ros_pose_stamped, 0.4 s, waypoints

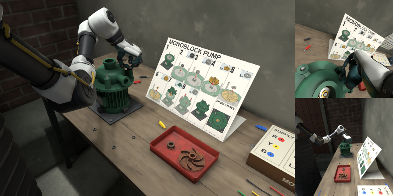R 479 -459 195, 1 8 -100, 16 -98 -8, 2, tips 18 34 106, 18 58 108, 7 45 63, -10 42 56, -22 42 51. Base. Camera -315 -439 592, 82 -9 -57, -12 -99 -1
pose: {position: {x: 0.4791, y: -0.4586, z: 0.1947}, orientation: {x: -0.996, y: -0.081, z: -0.010, w: 0.041}}
gripper: {position: 0.0022}
thumb: {thumb_x: 0.0179, thumb_y: 0.0342, thumb_z: 0.1056}
index: {index_x: 0.0183, index_y: 0.0581, index_z: 0.1077}
middle: {middle_x: 0.0066, middle_y: 0.0447, middle_z: 0.0632}
ring: {ring_x: -0.0103, ring_y: 0.0422, ring_z: 0.0560}
little: {little_x: -0.0220, little_y: 0.0415, little_z: 0.0509}
base: {forward: 0.0000, left: 0.0000, turn_left: 0.000}

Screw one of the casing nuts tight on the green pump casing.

pose: {position: {x: 0.4803, y: -0.4595, z: 0.1929}, orientation: {x: -0.964, y: -0.263, z: -0.018, w: 0.039}}
gripper: {position: 0.0055}
thumb: {thumb_x: 0.0178, thumb_y: 0.0312, thumb_z: 0.1067}
index: {index_x: 0.0183, index_y: 0.0611, index_z: 0.1077}
middle: {middle_x: 0.0066, middle_y: 0.0447, middle_z: 0.0631}
ring: {ring_x: -0.0102, ring_y: 0.0417, ring_z: 0.0562}
little: {little_x: -0.0221, little_y: 0.0410, little_z: 0.0509}
base: {forward: 0.0001, left: 0.0000, turn_left: 0.000}
